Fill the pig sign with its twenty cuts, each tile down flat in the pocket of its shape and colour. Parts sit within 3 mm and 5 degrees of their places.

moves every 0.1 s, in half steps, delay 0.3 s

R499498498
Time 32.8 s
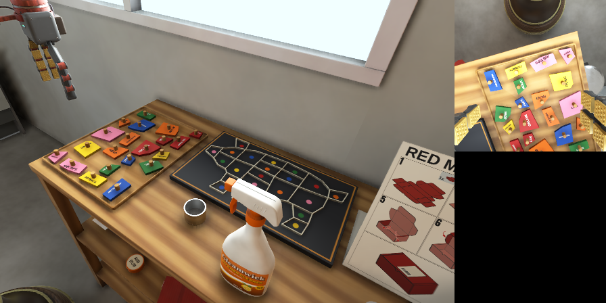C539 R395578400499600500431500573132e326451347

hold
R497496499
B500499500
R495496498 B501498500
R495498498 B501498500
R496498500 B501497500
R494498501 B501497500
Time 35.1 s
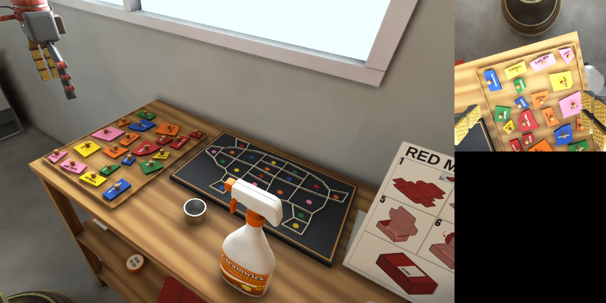C539 R395578400500600499431500572132e330450343

R479496508 B504489500
R477496508 B504488500
R476496509 B505488500
R475498507 B505487500
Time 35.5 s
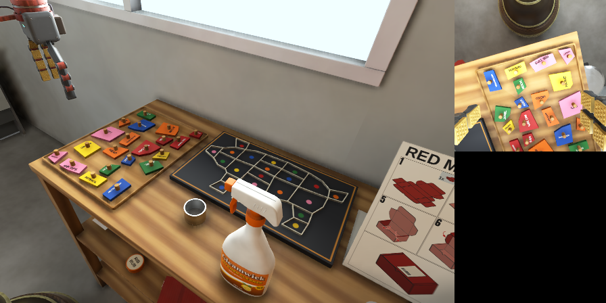C539 R395578400500600499431500573132e333450340

R476498509 B505487500
R474498510 B505487500
R474496510 B505487500
R472496511 B505486500
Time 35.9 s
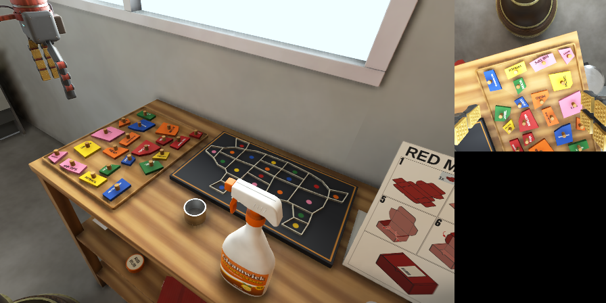C539 R395578400500600499431500573132e336449338

R474496510 B505485500
R473496508 B505485500
R471498509 B506485500
R470498512 B506485500
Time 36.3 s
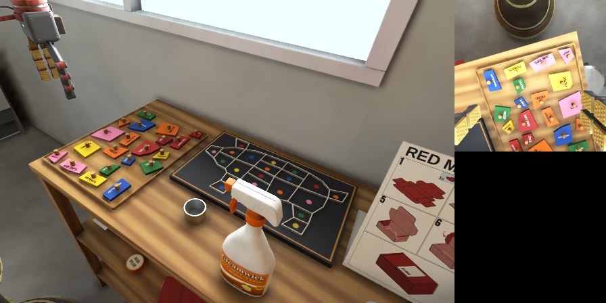C539 R395578400500600499431500573132e339449335

R471498514 B506485500
R470496512 B506484500
R468496511 B506484499
R469496510 B506484499
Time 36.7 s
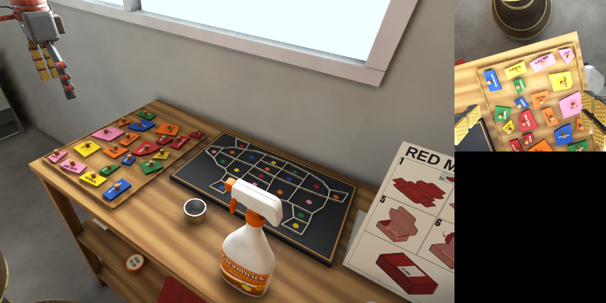C539 R395578400500600499431500573132e343449332

R468498513 B506484500
R469498515 B506483501
R468498513 B506483500
R468496513 B506483500
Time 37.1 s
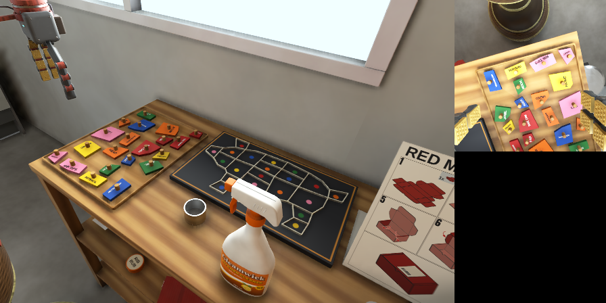C539 R395578400500600499431501573132e347448329

R467496514 B507483500
R467496514 B507483500
R467496514 B506483500
R466498512 B506483500
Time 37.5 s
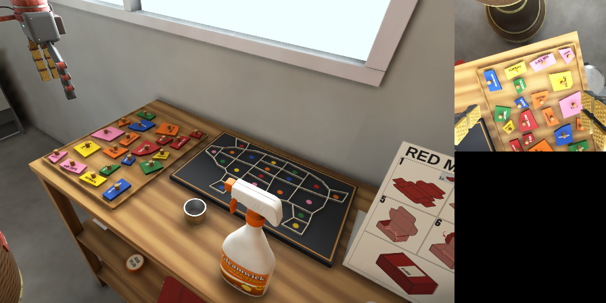C539 R395578400500600499431501573132e352448326

R466496512 B506483500
R467496514 B507483500
R468498513 B507482500
R468498513 B507482500
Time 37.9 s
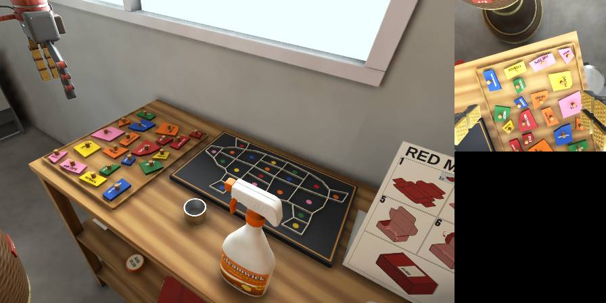C539 R395578400500600499431501573132e357448323

R468498513 B506483500
R465496514 B506483500
R464496513 B506482500
R467496514 B507482500
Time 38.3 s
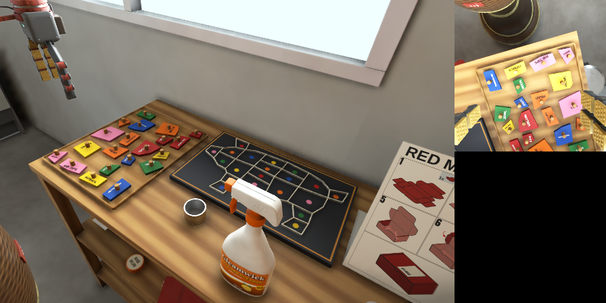C539 R395578400500600499431501573132e363448321

R468496513 B507483500
R469498515 B507483499
R467498514 B506483499
R466496512 B506483500
